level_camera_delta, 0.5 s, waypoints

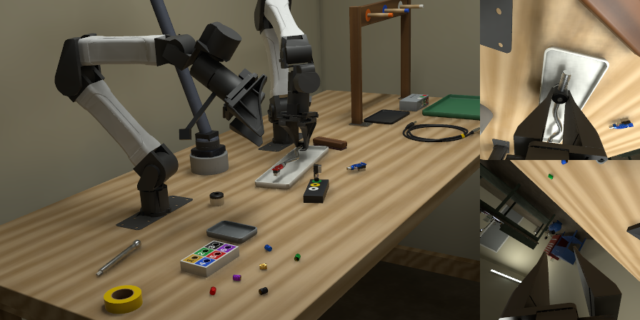R 10 346 1275, 72 57 -40, -7 63 78, 45. L 134 508 1756, -9 98 -17, 92 1 -40, 23. Camera 544, -2 29 96, 100 7 0

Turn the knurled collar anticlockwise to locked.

R500499499498498501499 L500516500500499501490
